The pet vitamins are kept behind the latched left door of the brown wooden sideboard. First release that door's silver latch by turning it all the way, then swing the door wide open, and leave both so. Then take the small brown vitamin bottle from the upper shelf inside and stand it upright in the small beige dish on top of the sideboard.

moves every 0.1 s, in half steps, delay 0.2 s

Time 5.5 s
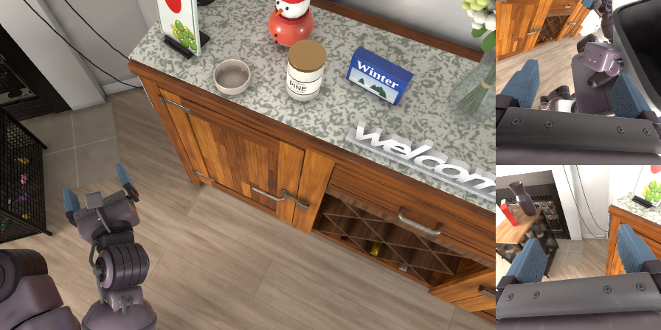C566 R415674317455512589589496546094e423710201 L263655312598518501508459409094e186728314

hold
R503504502499502502500
R509510505499502504500
R519522508500506510500
R531536512499510514500
R540552517498514519500
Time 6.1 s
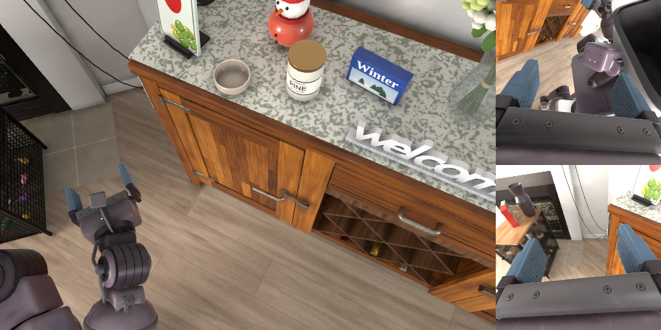C566 R416675317456511589590499544094e422710201 L263655312598518501508459409094e186728314

R552564521499518524500
R561574526498520529500
R565580524496522530500
R567582522495522529500
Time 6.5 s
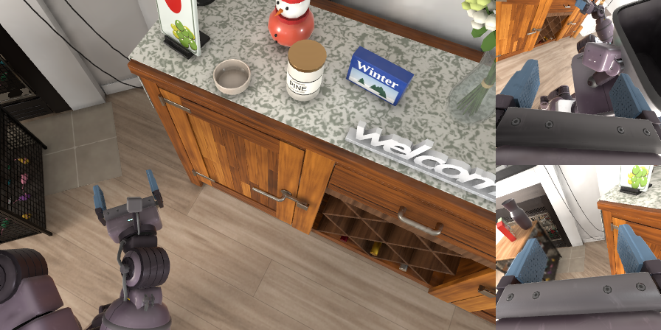C566 R426687321465505594593514534094e421716200 L263655312598518501508459409094e186728314

R567582522495522529500
R568584521496522530500
R568586521498522529500
R568586518496520528500
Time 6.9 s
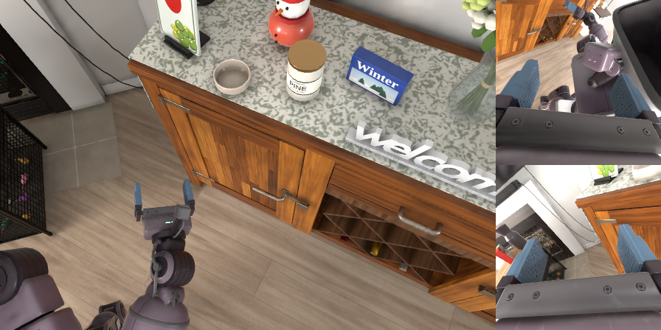C566 R440705326480501598592535519094e420723202 L263655312598518501508459409094e186728314

R566588516496520528500
R566588514496520528500
R564588512496520528500
R564588512498520529500
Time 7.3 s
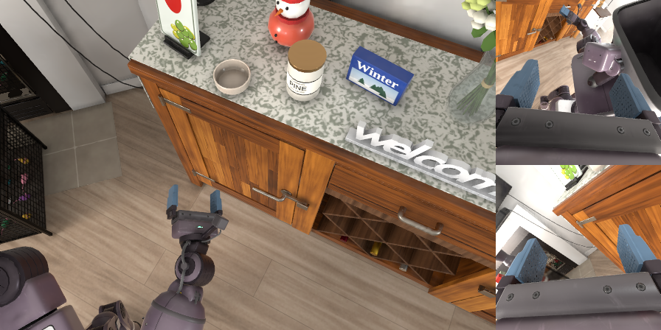C566 R457726330496500600582557503094e421733206 L263655312598518501508459409094e186728314

R563590511498520529500
R561590510496520528500
R559590509496520528500
R559590509496520528500
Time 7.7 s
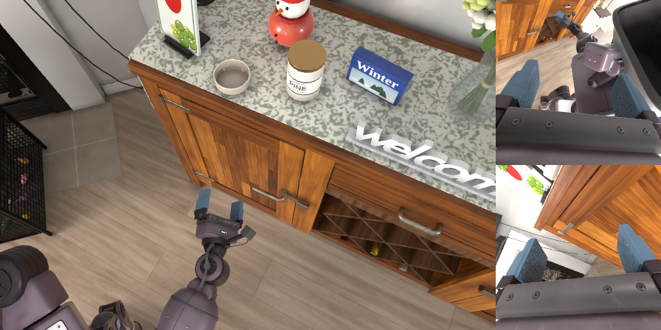C566 R469743332509502600570571492094e422740210 L263655312598518501508459409094e186728314

R559592506497520526500
R558592505497520526500
R556594503496520528500
R556594503496518528500
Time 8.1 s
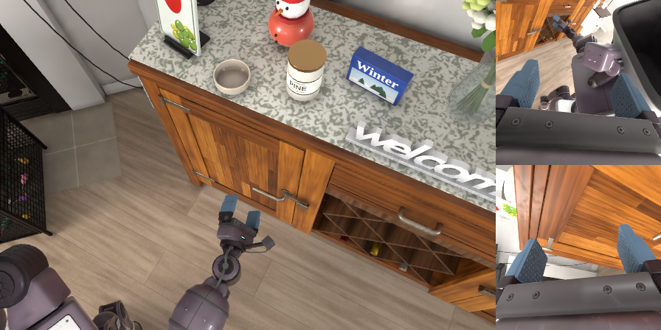C566 R482763334522507597552583482094e424748217 L263655312598518501508459409094e186728314

R554596502497518526500
R553598501496520525500
R550600501496520528500
R551598500497520526500
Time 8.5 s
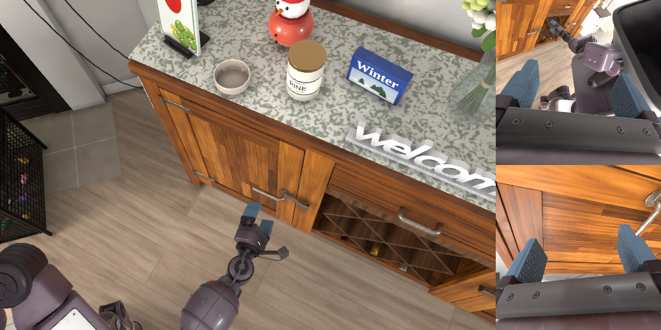C566 R494783334533515593532591474094e425756225 L263655312598518501508459409094e186728314

R550600498497520526500
R547600499497518526500
R542598498496518525500
R537586499497516523500
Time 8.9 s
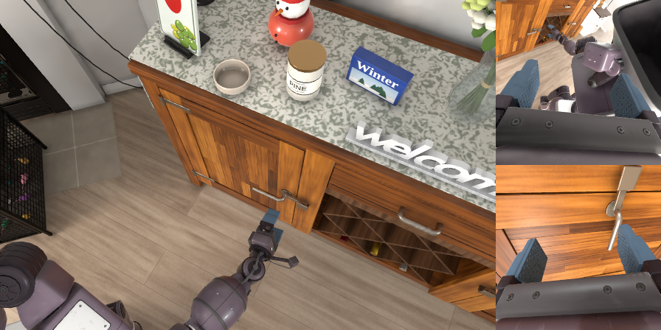C566 R505805334542524587509595470094e427763236 L263655312598518501509459409094e186728314

R530570498498514519500
R522552497497510513500
R516532500498506509500
R508516499498504506500
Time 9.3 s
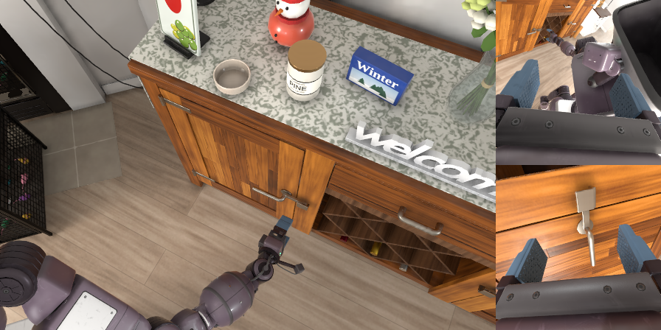C566 R512822334547532582491594468094e429768248 L263655312598518501509459409094e186728314

R503506500
hold
hold
R499500502500500500497
R494502508502496501500
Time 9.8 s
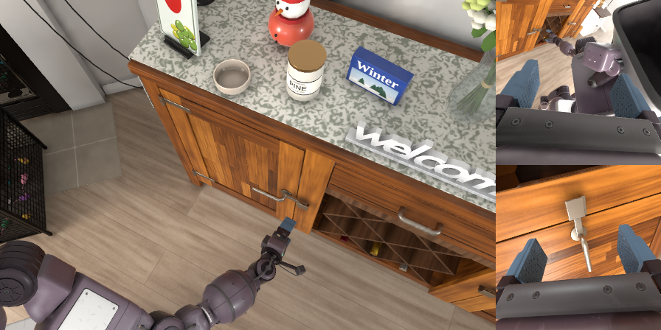C566 R514826334548535581487594468094e430769251 L263655312598518501508459409094e186728314

R486504517503492500488
R477508533504486501500
R467512545506480505488
R459516559508472506500
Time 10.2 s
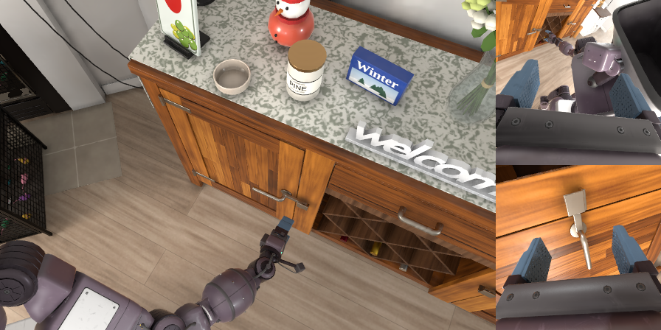C566 R512826336545533583488594468082e430769252 L263655312598518501508459409094e186728314

R452518567509468505488
R449518572511466506500
R449516572509468507490
R454516568508472506500
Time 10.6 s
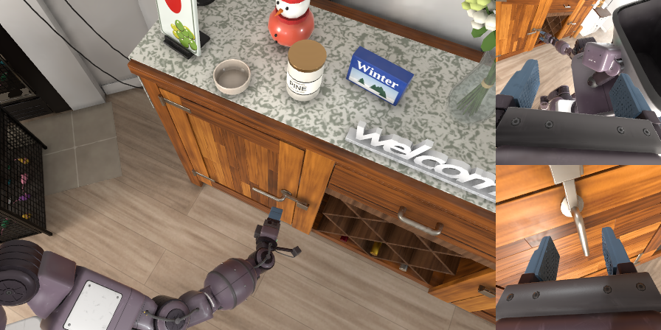C566 R503830349525529592491596472058e431771261 L263655312598518501508459409094e186728314

R462516564506476505495
R474514559505482504500
R485514554503488502500
R492512545
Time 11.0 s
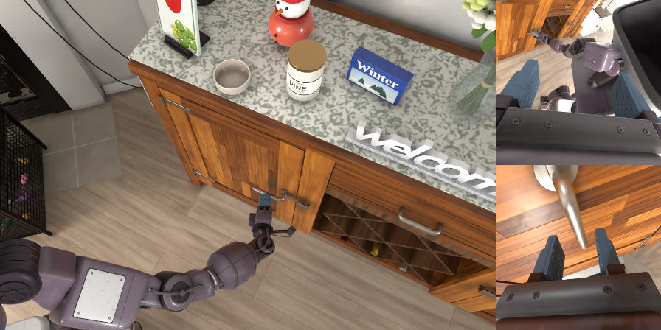C566 R494833364504524597492597476043e432772278 L263655312598518501508459409094e186728314

R497508539500500500497
R499506524
R500502516
R501502506498500499500
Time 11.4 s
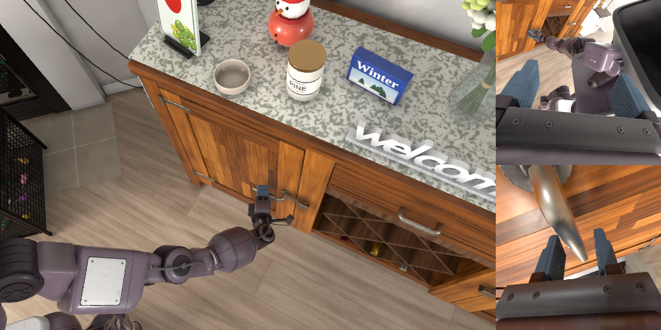C566 R492835373501523597492597477040e432771295 L263655312598518501509459409094e186728314

hold
hold
R500500500500500500460
hold
